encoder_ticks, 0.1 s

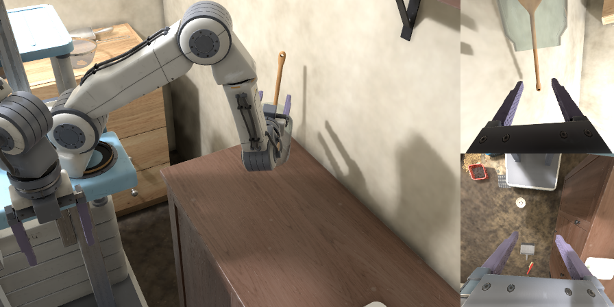R joints -45 14 107 0 59 45, 550 87 249, 0 0 -100, 0 100 0, 80. L joints 61 48 118 -100 87 164, 274 666 221, -77 63 0, -63 -77 4, 60. Torso joints 703. Camera 1107 104 825, -70 36 -62, 46 89 0
1534,2210,3264,2048,2718,2562,80,2741,2596,3385,913,3041,3913,60,703

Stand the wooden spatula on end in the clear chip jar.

1534,2210,3264,2048,2718,2561,80,2714,2555,3401,939,3044,3887,62,703
